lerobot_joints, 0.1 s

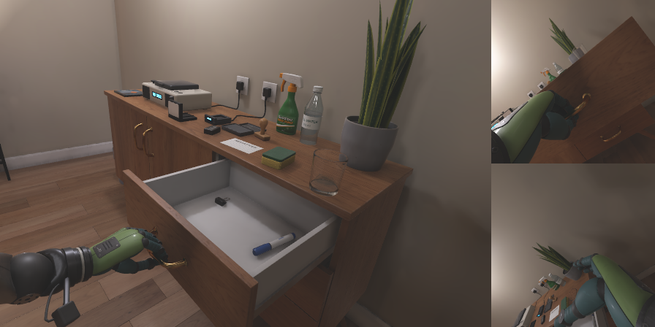R joints -3 22 0 136 48 -49 74, 464 -117 517, 30 95 -11, 95 -31 -7, 96, tips 15 -12 123, 21 106 124, 4 106 125, -13 107 122, -28 104 102. L joints -30 -1 17 78 153 -33 -152, 313 307 34, 64 2 -77, -77 -3 -64, 0, tips 16 -55 118, 20 -60 125, 4 -49 124, -13 -55 121, -28 -69 109. Camera 136 -126 475, 62 67 -40, 75 -65 9
{"right_j1.pos": -3.3, "right_j2.pos": 21.7, "right_j3.pos": -0.1, "right_j4.pos": 136.5, "right_j5.pos": 48.3, "right_j6.pos": -48.7, "right_j7.pos": 74.4, "right_grip.pos": 100, "right_thumb_x.pos": 14.9, "right_thumb_y.pos": -12.0, "right_thumb_z.pos": 123.1, "right_index_x.pos": 21.1, "right_index_y.pos": 105.6, "right_index_z.pos": 124.2, "right_middle_x.pos": 3.9, "right_middle_y.pos": 106.3, "right_middle_z.pos": 125.3, "right_ring_x.pos": -12.6, "right_ring_y.pos": 106.7, "right_ring_z.pos": 121.6, "right_little_x.pos": -28.2, "right_little_y.pos": 104.3, "right_little_z.pos": 102.2, "left_j1.pos": -30.2, "left_j2.pos": -1.2, "left_j3.pos": 16.9, "left_j4.pos": 77.6, "left_j5.pos": 152.8, "left_j6.pos": -33.0, "left_j7.pos": -152.1, "left_grip.pos": 0, "left_thumb_x.pos": 15.8, "left_thumb_y.pos": -54.8, "left_thumb_z.pos": 118.5, "left_index_x.pos": 20.1, "left_index_y.pos": -60.2, "left_index_z.pos": 124.9, "left_middle_x.pos": 3.9, "left_middle_y.pos": -49.0, "left_middle_z.pos": 123.8, "left_ring_x.pos": -12.7, "left_ring_y.pos": -54.8, "left_ring_z.pos": 120.9, "left_little_x.pos": -27.7, "left_little_y.pos": -68.6, "left_little_z.pos": 108.9}

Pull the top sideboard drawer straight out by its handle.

{"right_j1.pos": -3.3, "right_j2.pos": 21.7, "right_j3.pos": -0.1, "right_j4.pos": 136.5, "right_j5.pos": 48.3, "right_j6.pos": -48.7, "right_j7.pos": 74.4, "right_grip.pos": 100, "right_thumb_x.pos": 14.9, "right_thumb_y.pos": -12.0, "right_thumb_z.pos": 123.1, "right_index_x.pos": 21.1, "right_index_y.pos": 105.6, "right_index_z.pos": 124.3, "right_middle_x.pos": 3.9, "right_middle_y.pos": 106.3, "right_middle_z.pos": 125.3, "right_ring_x.pos": -12.6, "right_ring_y.pos": 106.7, "right_ring_z.pos": 121.6, "right_little_x.pos": -28.2, "right_little_y.pos": 104.3, "right_little_z.pos": 102.2, "left_j1.pos": -30.6, "left_j2.pos": -1.3, "left_j3.pos": 17.1, "left_j4.pos": 77.6, "left_j5.pos": 153.3, "left_j6.pos": -33.5, "left_j7.pos": -152.2, "left_grip.pos": 0, "left_thumb_x.pos": 17.2, "left_thumb_y.pos": -63.7, "left_thumb_z.pos": 113.5, "left_index_x.pos": 20.1, "left_index_y.pos": -50.7, "left_index_z.pos": 121.4, "left_middle_x.pos": 4.4, "left_middle_y.pos": -46.0, "left_middle_z.pos": 122.2, "left_ring_x.pos": -12.2, "left_ring_y.pos": -53.2, "left_ring_z.pos": 120.8, "left_little_x.pos": -27.3, "left_little_y.pos": -67.2, "left_little_z.pos": 109.3}
